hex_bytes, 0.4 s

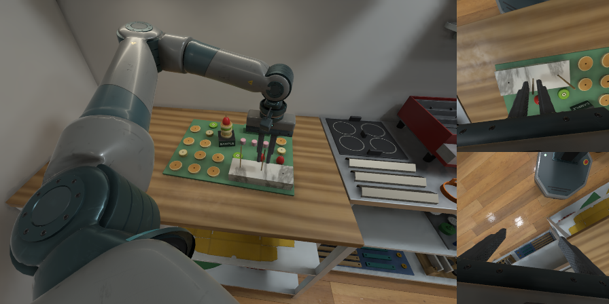R 463 340 19, 0 100 0, -68 0 73, 128. L 115 469 454, 0 100 0, -98 0 21, 19. Base. Head 47 44. Camera 578, 0 70 72, 100 0 0

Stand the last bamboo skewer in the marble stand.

8057FC7FF80080080000059480A57F8077FA801DA6800800800800800
